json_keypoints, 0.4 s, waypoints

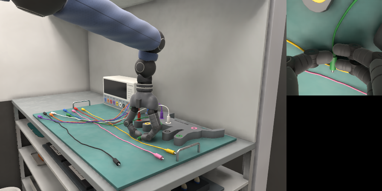R 789 195 905, -3 -7 -100, 93 -37 -1, 1, tips 0 -14 158, 15 7 160, -15 12 159. Base. Camera 853 -629 1230, -7 98 -19, 100 7 0
{"arm": {"points": [793.2, 203.5, 1024.8, 779.3, 199.0, 905.3, 798.7, 191.1, 905.2], "thumb": [0.0, -13.9, 157.9], "index": [15.2, 6.6, 159.8], "middle": [-15.2, 12.4, 159.4]}, "base": [0.0, 0.0, 0.000]}

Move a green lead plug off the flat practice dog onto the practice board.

{"arm": {"points": [790.4, 175.8, 1058.4, 777.6, 169.3, 938.9, 797.0, 164.4, 938.7], "thumb": [0.0, 0.1, 149.1], "index": [15.2, -6.5, 152.9], "middle": [-15.2, 0.3, 153.3]}}
